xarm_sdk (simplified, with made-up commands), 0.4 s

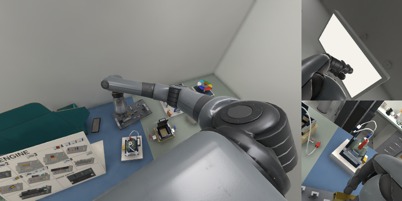R 492 -70 946, 0 0 -100, -94 34 0, 0, tips 16 34 123, 24 56 125, 6 45 64, -14 43 56. L 369 299 1713, 26 -60 76, -39 -78 -48, 96, tips 17 13 122, 29 -106 123, 6 -107 125, -18 -107 121. Base. Head -30 54. Camera 114 -36 1575, 51 -29 -81, -50 -87 0
right.set_servo_cartesian([492.3, -69.9, 946.0, -179.7, -0.1, -110.2])
right.set_gripper_position(0)
right.move_thumb(16.3, 34.1, 123.5)
right.move_index(24.3, 56.2, 124.8)
right.move_middle(5.6, 44.5, 63.8)
right.move_ring(-13.6, 43.2, 56.2)
left.set_servo_cartesian([368.7, 299.0, 1713.2, -32.6, -26.2, 168.9])
left.set_gripper_position(850)
left.move_thumb(16.9, 12.6, 122.0)
left.move_index(29.1, -106.0, 123.5)
left.move_middle(5.6, -106.9, 124.6)
left.move_ring(-18.0, -107.0, 121.0)
base.move(0.0, 0.0, 0.0)
head.move(-30.0, 54.1)

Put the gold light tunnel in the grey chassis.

right.set_servo_cartesian([493.7, -66.3, 924.1, -179.7, -0.5, -108.7])
right.move_thumb(19.3, 46.9, 119.6)
right.move_index(23.3, 43.9, 119.8)
right.move_middle(5.6, 44.8, 64.3)
right.move_ring(-13.3, 42.4, 56.5)
left.set_servo_cartesian([368.3, 298.0, 1713.5, -32.7, -26.1, 169.0])
base.move(0.1, 0.0, 0.0)
